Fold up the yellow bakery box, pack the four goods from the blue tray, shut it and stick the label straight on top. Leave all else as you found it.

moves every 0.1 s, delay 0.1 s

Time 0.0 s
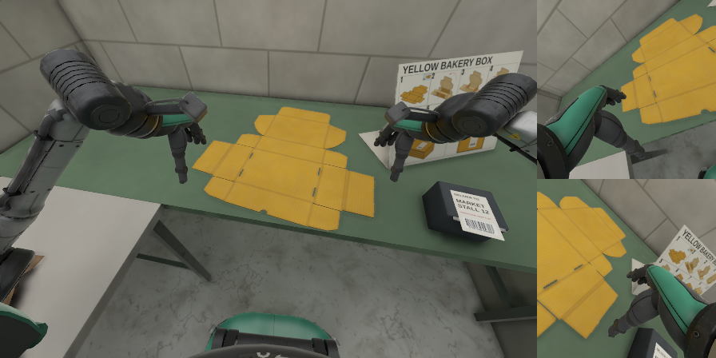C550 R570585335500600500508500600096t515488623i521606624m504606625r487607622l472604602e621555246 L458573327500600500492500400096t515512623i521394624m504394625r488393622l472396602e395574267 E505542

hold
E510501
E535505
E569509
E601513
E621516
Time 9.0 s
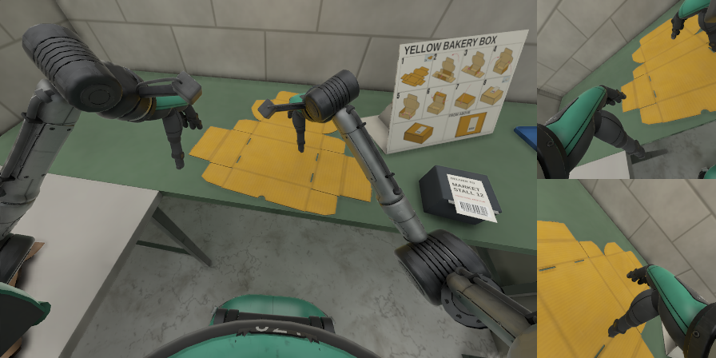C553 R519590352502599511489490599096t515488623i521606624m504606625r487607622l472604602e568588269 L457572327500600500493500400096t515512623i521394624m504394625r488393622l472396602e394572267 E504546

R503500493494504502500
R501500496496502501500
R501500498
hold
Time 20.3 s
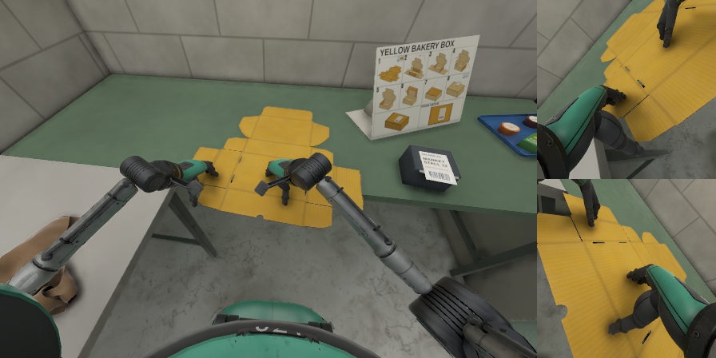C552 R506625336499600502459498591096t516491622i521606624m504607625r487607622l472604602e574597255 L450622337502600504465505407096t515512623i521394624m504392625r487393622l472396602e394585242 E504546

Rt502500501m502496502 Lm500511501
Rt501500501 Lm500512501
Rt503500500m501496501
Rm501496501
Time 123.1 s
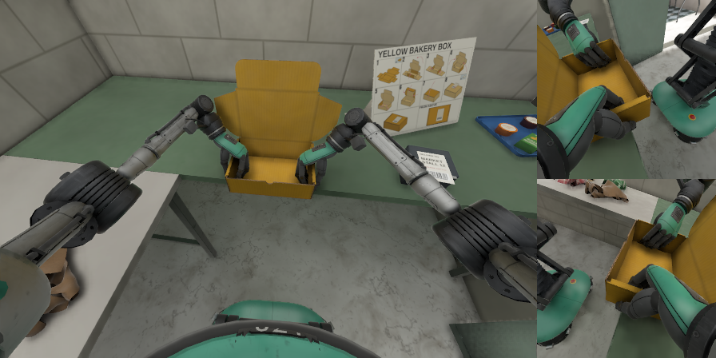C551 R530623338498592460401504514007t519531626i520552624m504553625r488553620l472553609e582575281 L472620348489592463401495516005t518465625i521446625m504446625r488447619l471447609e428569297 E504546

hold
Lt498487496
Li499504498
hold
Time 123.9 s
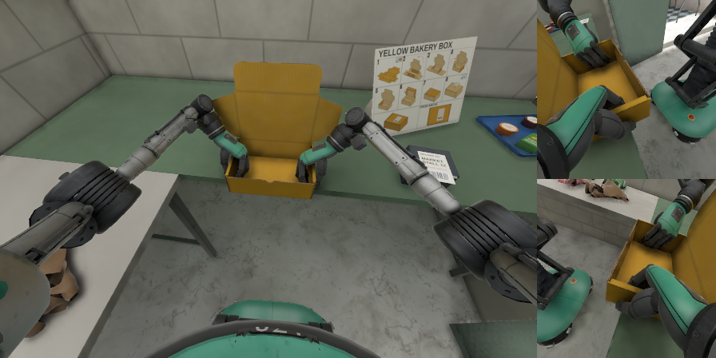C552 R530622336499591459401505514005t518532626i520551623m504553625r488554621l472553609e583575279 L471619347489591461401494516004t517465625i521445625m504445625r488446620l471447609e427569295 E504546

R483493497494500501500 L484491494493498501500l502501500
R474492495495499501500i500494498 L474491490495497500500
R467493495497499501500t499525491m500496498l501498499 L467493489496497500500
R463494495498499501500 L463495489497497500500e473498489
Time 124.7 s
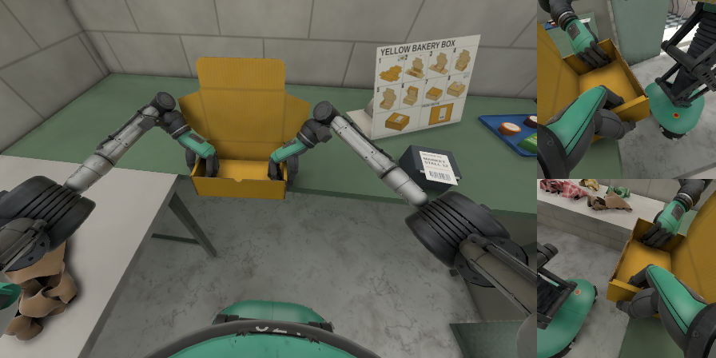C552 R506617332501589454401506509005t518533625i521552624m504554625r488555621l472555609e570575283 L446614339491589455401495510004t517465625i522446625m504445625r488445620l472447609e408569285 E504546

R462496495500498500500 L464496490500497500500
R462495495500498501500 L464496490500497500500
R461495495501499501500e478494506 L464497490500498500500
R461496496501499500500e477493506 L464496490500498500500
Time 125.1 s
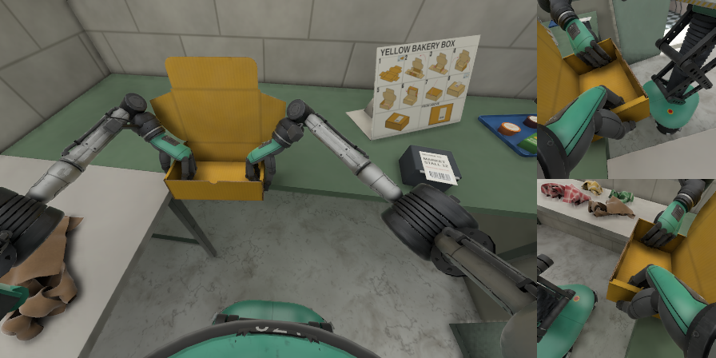C552 R490615330502589454400505505005t518533625i521552624m504553625r488555621l472554609e560573286 L430612335492589455400495506004t517465625i522446625m504445625r488445620l472447609e400567279 E504546

R462496496501498500500 L464496491500498500500
R463497495500498500500 L465496491500498500500l500501499e483490489
R466495496t500524491i499493497r500499500l502498499e479487506 L469496492500498500500e483486491
R478497497e489490505 L481497495e489489494
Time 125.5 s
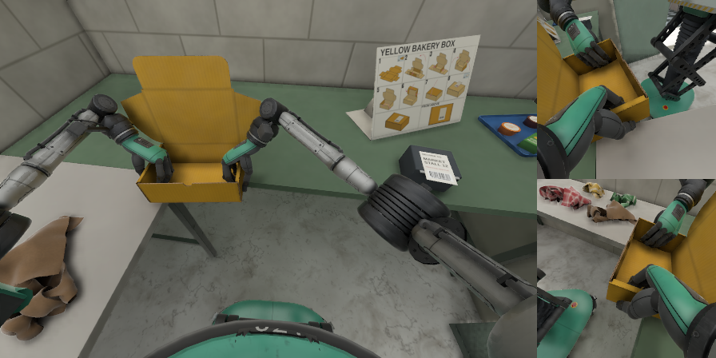C552 R476613328505589454400506501005t518533625i521552624m504553625r488555621l472554609e550569288 L416610331494589455400495503004t517465625i522446625m504446625r488445620l471447609e393563274 E504546

R492499499501500501500 L494499498500499500500
R499500500
hold
hold
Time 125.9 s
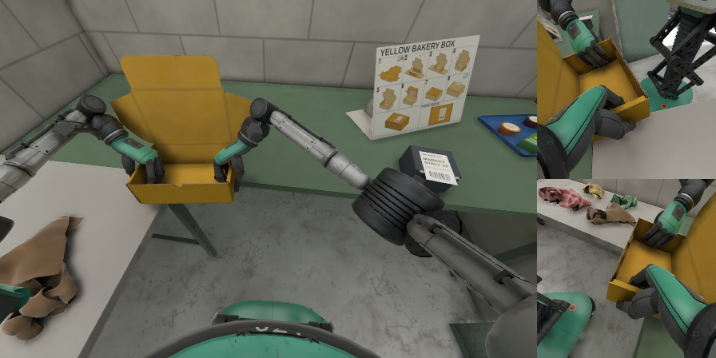C552 R473613328504589454400505501005t518533625i520552624m504553625r488555621l472554609e548568289 L414610330494589455400494502004t517465625i522446625m504446625r488445620l471447609e391562274 E504546

Rr500498499l501499500 B501496501
B503489501
B506481502
L506499501 B509473502
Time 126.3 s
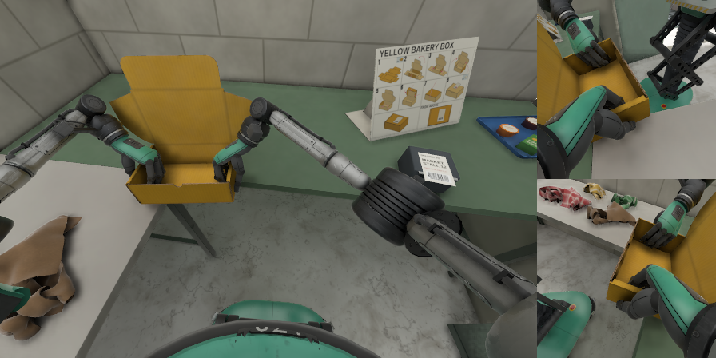C552 R474613328505589455400506501005t518533625i520552624m504553625r488555621l473555609e550568289 L414610330494589455400495502004t517465625i522446625m504446625r488445620l471447609e393562274 E504546

B512465504
B514458504
B516452505
B517446505
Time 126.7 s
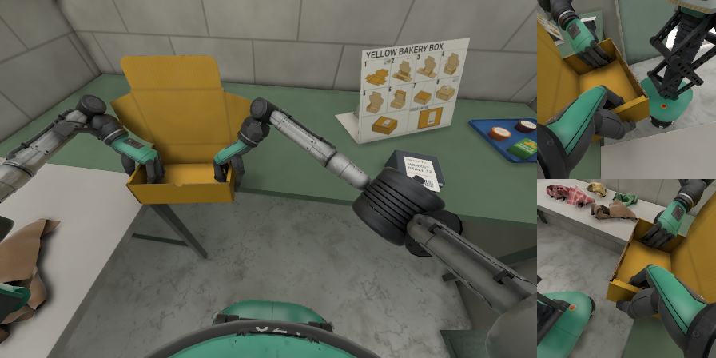C552 R474613328505589454400506501005t518533625i520552624m504553625r488555621l473555609e549568289 L414610330494589454400495502004t517465625i522446625m504446625r488445620l471447609e392562274 E504546

B519441506
B521437507
Lt502477491l499500500 B522434507
B522432507
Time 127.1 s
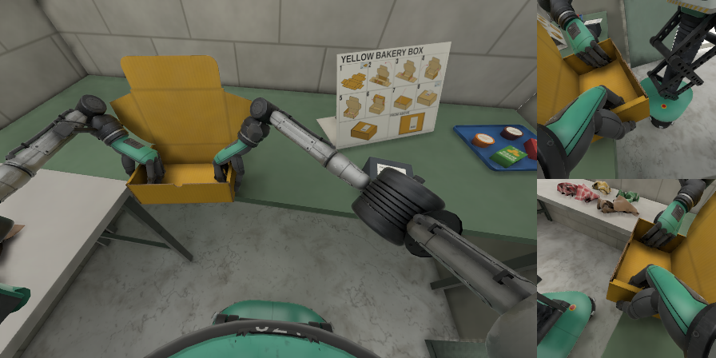C552 R474613328504589454400505501005t518533625i520552624m504553625r488555621l473555609e549568289 L414610330494589454400494502004t517465625i522446625m504446625r488445620l471447609e392562274 E504546

B523430507
B523430508
Rt501524492l500498499 Li499509497m500506497l501501500 B523430507
B522432507
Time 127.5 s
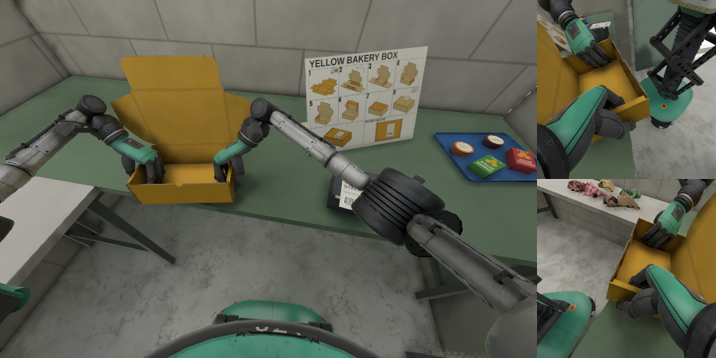C552 R473613328504589454400505501005t518533625i520552624m504553625r488555621l472554609e548568289 L414610330494589454400494502004t517465625i522446625m504446625r488445620l471447609e391562274 E504546

B522434507
B520438507
B519442506
B517448505
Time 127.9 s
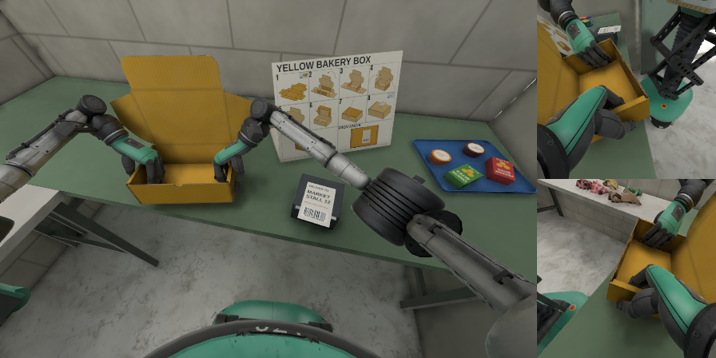C552 R473613328504589454400505501005t518533626i520552624m504553625r488554621l472554609e548568289 L414610330494589454400494502004t517465625i522446625m504446625r488445620l471447609e391562274 E504546

B515453505
B513460504
B511467503
B509475502
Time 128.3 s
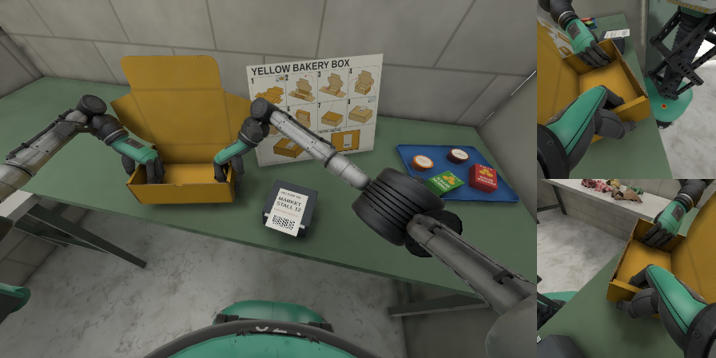C552 R473613328504589454400505501005t518533626i520552624m504553625r488554621l472554609e548568289 L413610330494589454400494502004t517465625i522446625m504446625r488445620l471447609e391562274 E504546

B506482502
B503490501
hold
hold
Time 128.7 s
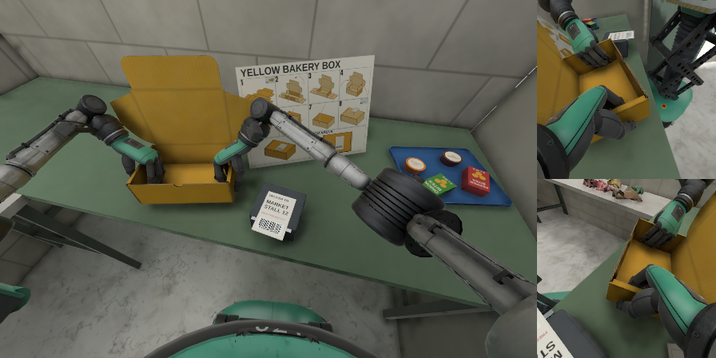C552 R473613328504589454400505501005t518533626i520552624m504553625r488554621l472554609e548568289 L413610330494589454400494502004t517465625i522446625m504446625r488445620l471447609e391562274 E504546

hold
hold
hold
R497506502 L499507501
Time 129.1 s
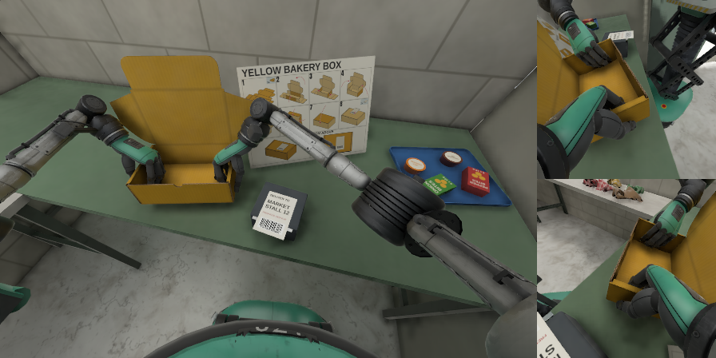C552 R473613328504589454400505501005t518533626i520552624m504553625r488554621l472554609e548568289 L414610330494589454400494502004t517465625i522446625m504446625r488445620l471447609e391562274 E504546

R493513503500500500500e491493503 L495514501
R493516502e492492504 L496517501500499500500
R496515502e497494503 L499516501
R499514501e498497501 L502516501
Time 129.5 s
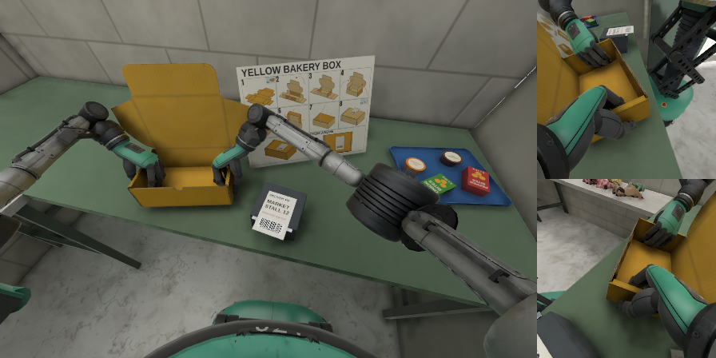C552 R472619329505589454400506500005t518533626i520552624m504553625r488554621l472554609e545565290 L412616331495589454400495501004t517465625i522446625m504446625r488445620l471447609e393563274 E504546

R500514501e498498501 L503514500
R501511501i500493497m500497499r500498499e499499500 L503511500t501477491r500498501l499501500
R501509502t501525491 L502509501
hold
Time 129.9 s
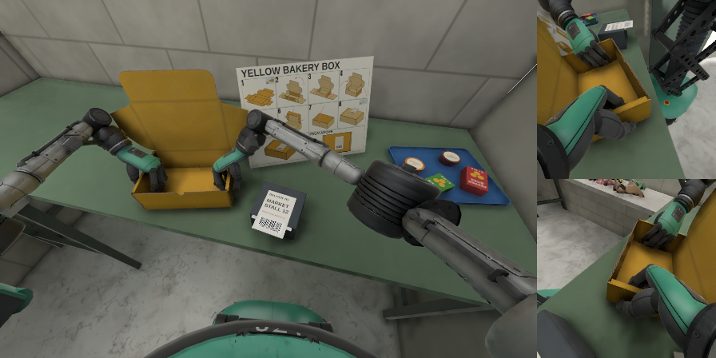C551 R471621330505590457400505500005t518532626i520551624m504553625r487554620l472554609e545564292 L411619332495590458400494501004t517466625i521447625m504446625r488445620l471448609e393564275 E504546

Rl499500500
Ri500493497
hold
hold
hold
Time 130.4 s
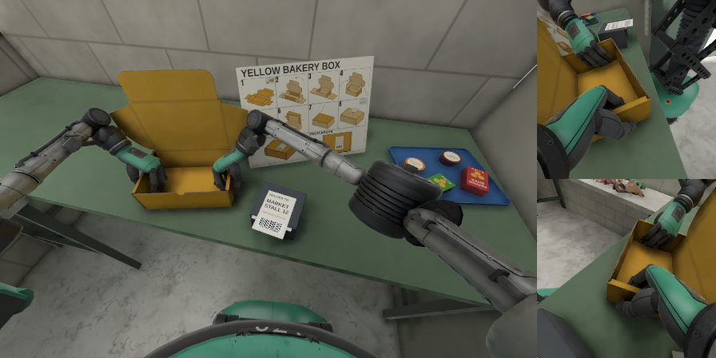C552 R471622330505591458400505500005t518532626i521551624m504553625r487554621l472554609e546564291 L411619332495591459400494501005t517466625i521446625m504446625r488445620l471448609e392564275 E504546

Rl500499500
hold
Rt501517495i500495498m500498499r500499500 Lt501484495i499505498m501503498r500499501l500501500
R501505501t500504499i500499500m500499500r500499500l500501500 L502505500t500496499i500501499m500501499r500499500l500501500
R501504501t500499500i500501500m500501500r500501500 Lt500501500i500499500m500499500l500499500
Rt500499500i500502500m500502500r500502500l500502500e497496501 L502504500t500501500i500499500m500498500r500498500l500498500
R502503500t500499500i500503500m500503500r500503500l499503500 Lt500501499i500498500m500498500r500498500l500497500
R502502501t501499499i500503500m500503500r500503500l499503500 L501503501t501501499i500497500m500497500r500497500l500497500
R502497500t500497499i500508501m500508500r500507500l499509500e501494503 L501498500496498500500t500505499i500492500m500493500r500492501l500491500
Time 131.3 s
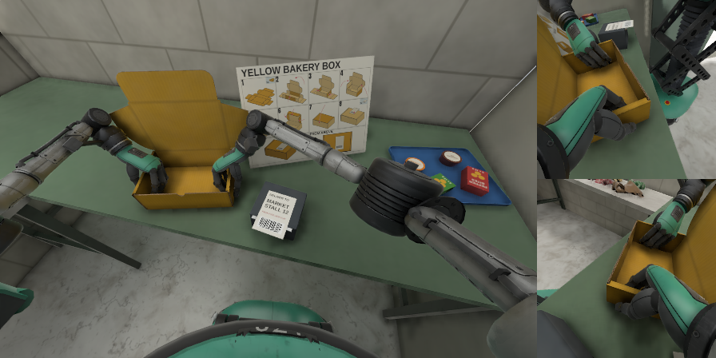C552 R471621330504590457400505501011t517528626i521554624m504555625r487556621l472556609e546563292 L412619331495590457400495501010t516469625i521445625m504444625r488443620l471445609e393564274 E504546

R502485500t499492498i500514501m500513500r500511501l500512500e506491505 L500486500497492499500t500510499i500487500m500487500r500489501l500484500
R502471500t498489498i500518501m500516500r500516501l500514501e510489505 L499474501498486498500t499514499i500484500m500484500r500483501l501485500
R501463499t498486499i500520501m500517501r500518501l501516501 L499465500499482498500t499508500r499488501l500487500
R504461498500501500500i500514500m500514500r500515500l501513500 L498464499500481498500r499494500l501492500
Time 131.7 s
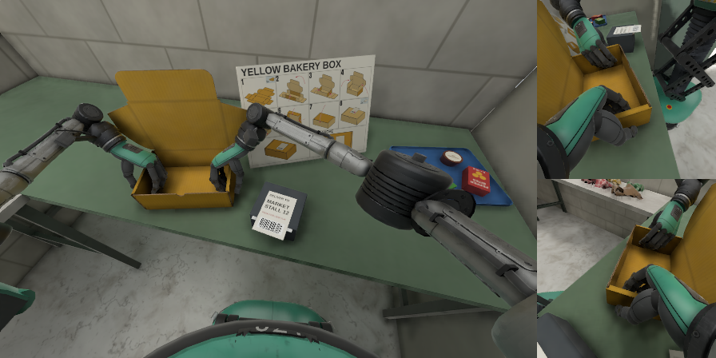C552 R471613329504589455400505501035t516520624i521570625m504570625r487570622l471571610e550559293 L412611331503589455401496487036t516480624i521430625m504429625r488428621l472430609e388561269 E504546

R513464499502503501500i500508500m500509500l501511499 L496468499500481498500
R525469502504506502500 L494474501501481498500
R541478505507510503500 L492481502501481499500t500499500
R553485505509513504500e569502485 L488487502501481499500
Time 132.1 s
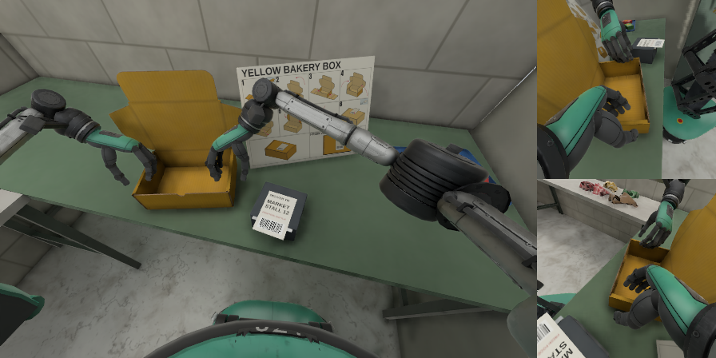C552 R478600330500591459400503508054t515512624i521581625m504582625r487582621l472584609e567558293 L411599331517590459408499461040t515481624i521426625m504426625r487425621l472423610e381556261 E504546

R559489505510515504500e571501477 L486491502500481500500
R559490504510515504500e565500471 L484494503501481501500
R561492505510515503500e560498467 L483496503501481501500
R562493505509515501500 L483496503501482500500
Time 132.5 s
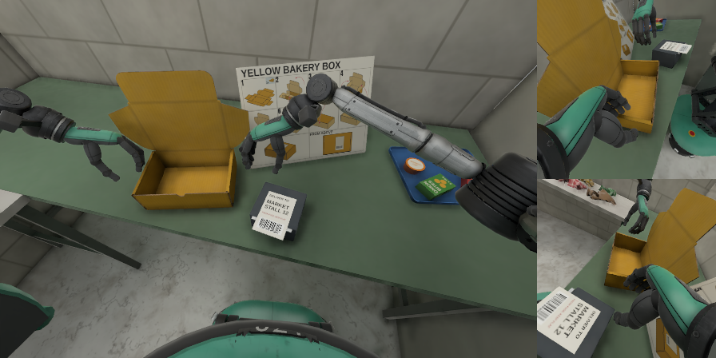C552 R501595333487596475404495529055t515511624i521581625m504582625r487582621l472584609e594558282 L405596333527590466422499437040t515481624i521426625m504426625r487425621l472423610e376549252 E504546

R563494505508515500500 L484495503501482501500
R564495504507514499500 L484495503501481501500
R564497503506514497500 L484495502501481501500
R563497503505514496500 L486496502501484501500
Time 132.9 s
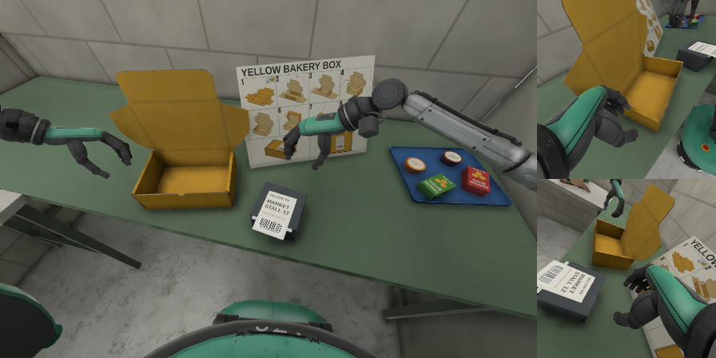C552 R528593336484598490413491548055t515511624i521581625m504582625r487582621l472584609e613554265 L399594334535590475442499418040t515481624i521426625m504426625r487425621l472423610e372536246 E504546

R563498504505513496500e526482464 L492498501501490501500
R563499504504513496500
R563499504504513496500
R562499503505513496500 L500500500
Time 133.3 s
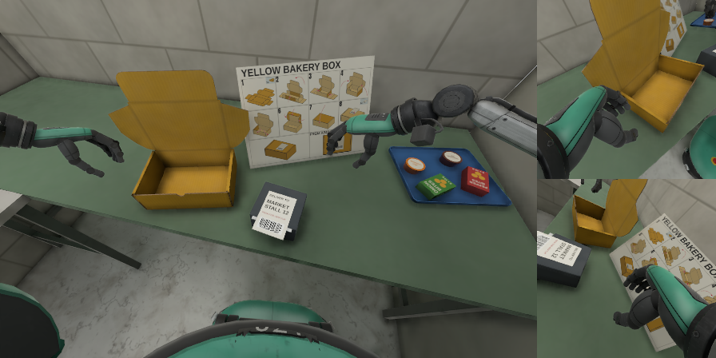C552 R554592337489599500423491563055t515511624i521581625m504582625r487582621l472584609e622547250 L396593335537591480453500412040t515481624i521426625m504426625r487425621l472423610e372529244 E504546

R562499503505514496500
R563498503504514496500
R563499504504513496500
R563499504505513496500
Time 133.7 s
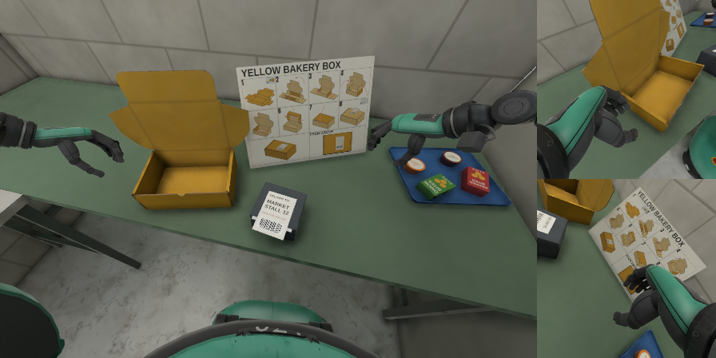C552 R581592339495600508436491577055t515511624i521581625m504582625r487582621l472584609e627540238 L396593335537591480453500412040t515481624i521426625m504426625r487425621l472423610e372529244 E504546

R563499504505514495500
R563498503504514495500
R563498504504514496500
R561499504505513496500
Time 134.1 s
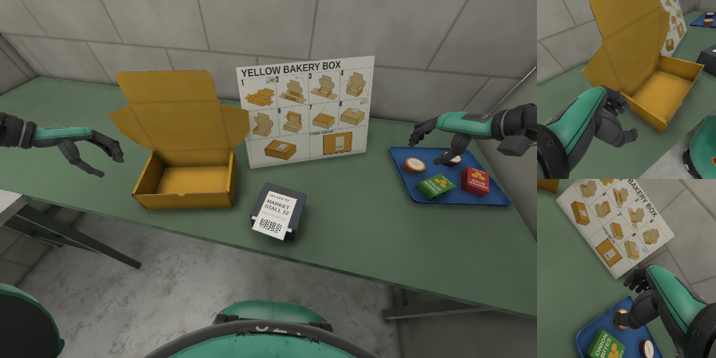C552 R608591341504599515452489587055t515511624i521581625m504582625r487582621l472584609e628536231 L396593335537591480453500412040t515481624i521426625m504426625r487425621l472423610e372529244 E504546

R554499503505511496500
R543499502503509497500
R523499501501505498500
R507500500501502499500
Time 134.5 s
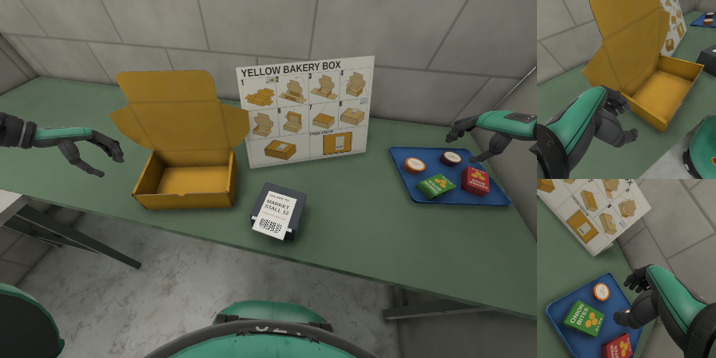C552 R628591342510598519464486592055t515511624i521581625m504582625r487582621l472584609e628534229 L396593335537591480453500412040t515481624i521426625m504426625r487425621l472423610e372529244 E504546

hold
R499500500
hold
hold
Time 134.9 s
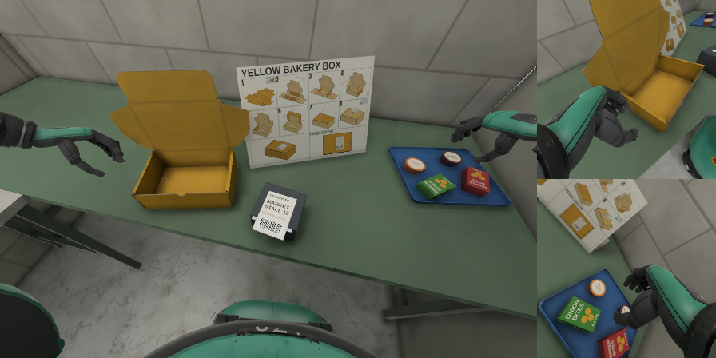C552 R629591342511597520465485592055t515511624i521581625m504582625r487582621l472584609e628534229 L396593335537591480453500412040t515481624i521426625m504426625r487425621l472423610e372529244 E504546

hold
hold
R499499499 L499500499
R499498497 L499499498
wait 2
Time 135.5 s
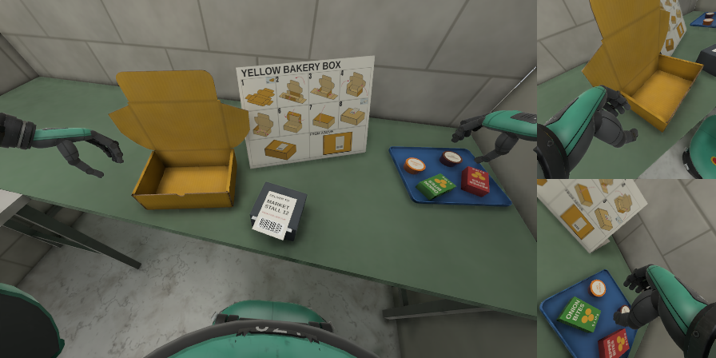C552 R629590341511597520465485592055t515511624i521581625m504582625r487582621l472584609e628534228 L396593335537591480453500412040t515481624i521426625m504426625r487425621l472423610e372528244 E504546

L500500500
hold
R499501501500499499500t500498500i500503500m500503500r500503500l500502500
R495507506501493497500t500492500i500509500m500508500r500509500l500506500
R491513511501486495500t500487500i500514500m500513500r500514500l500510498
